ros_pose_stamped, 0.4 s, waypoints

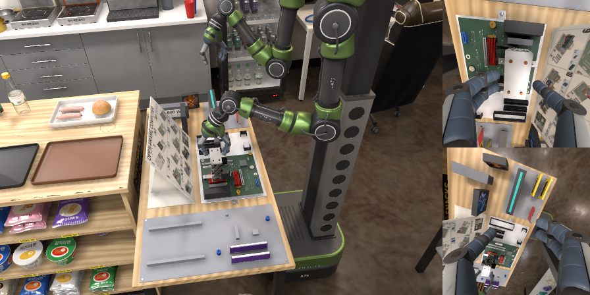R 391 -316 345, 0 0 -100, -91 -41 0, 65, tips 0 -42 145, 12 40 146, -12 40 146. L 440 124 163, -2 1 -100, 100 0 -2, 55, tips 0 36 145, 12 -35 146, -12 -36 146. Base. Camera 492 1144 1068, -6 -75 -65, -99 11 -4
right_pose: {position: {x: 0.3914, y: -0.3165, z: 0.3447}, orientation: {x: -0.839, y: 0.544, z: 0.000, w: 0.000}}
right_gripper: {position: 0.0652}
right_thumb: {thumb_x: 0.0000, thumb_y: -0.0419, thumb_z: 0.1454}
right_index: {index_x: 0.0115, index_y: 0.0404, index_z: 0.1465}
right_middle: {middle_x: -0.0115, middle_y: 0.0404, middle_z: 0.1465}
left_pose: {position: {x: 0.4397, y: 0.1235, z: 0.1634}, orientation: {x: -0.705, y: -0.709, z: 0.003, w: 0.009}}
left_gripper: {position: 0.0547}
left_thumb: {thumb_x: 0.0000, thumb_y: 0.0363, thumb_z: 0.1448}
left_index: {index_x: 0.0115, index_y: -0.0354, index_z: 0.1463}
left_middle: {middle_x: -0.0115, middle_y: -0.0355, middle_z: 0.1462}
base: {forward: 0.0000, left: 0.0000, turn_left: 0.000}

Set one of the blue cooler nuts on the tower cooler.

right_pose: {position: {x: 0.3915, y: -0.3163, z: 0.3447}, orientation: {x: -0.839, y: 0.544, z: 0.000, w: 0.000}}
right_gripper: {position: 0.0654}
right_thumb: {thumb_x: 0.0000, thumb_y: -0.0424, thumb_z: 0.1451}
right_index: {index_x: 0.0115, index_y: 0.0407, index_z: 0.1465}
right_middle: {middle_x: -0.0115, middle_y: 0.0407, middle_z: 0.1465}
left_pose: {position: {x: 0.4398, y: 0.1228, z: 0.1824}, orientation: {x: -0.705, y: -0.709, z: 0.003, w: 0.010}}
left_gripper: {position: 0.0549}
left_index: {index_x: 0.0115, index_y: -0.0358, index_z: 0.1463}
left_middle: {middle_x: -0.0115, middle_y: -0.0359, middle_z: 0.1462}
base: {forward: 0.0000, left: 0.0002, turn_left: 0.000}
